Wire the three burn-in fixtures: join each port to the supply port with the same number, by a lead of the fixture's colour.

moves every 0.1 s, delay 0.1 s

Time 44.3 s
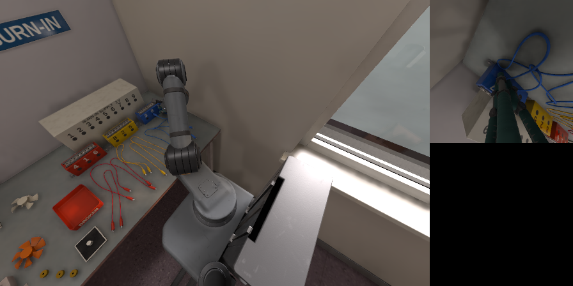C556 R413673435439567543555574462014e464574371

hold
R498498501
R499498501
R500498500
R501498499
hold
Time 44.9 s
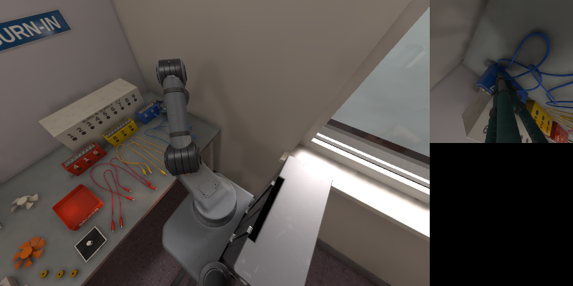C556 R413673435439566543554575462014e464574371

hold
R500499499500500500500
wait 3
R500500500
hold
hold
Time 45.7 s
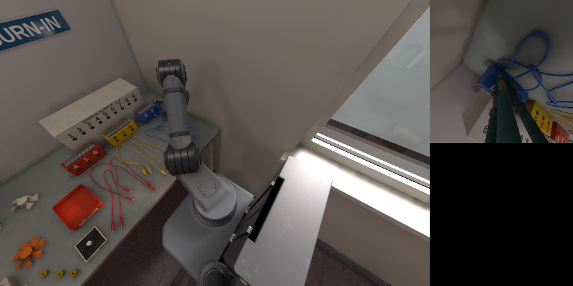C556 R413673435439566543554575462014e464574371

hold
R500500500500500500510
R500500500500500500505
hold
R500500500
hold
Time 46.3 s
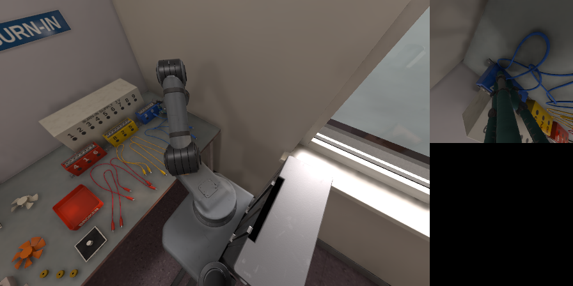C556 R413673435439566543554575462019e464574371

hold
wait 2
R502497498500500500505
R505494495500499501500
R508488488500498501500
R512484481500495500500
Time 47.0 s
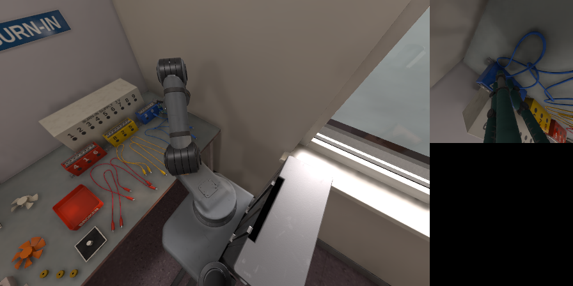C556 R414671433438566543554575462024e465573371

R511484475499485497500
R510485472497476495500
R510488470496472492500
R510490468496470490500
R508492467497469488500
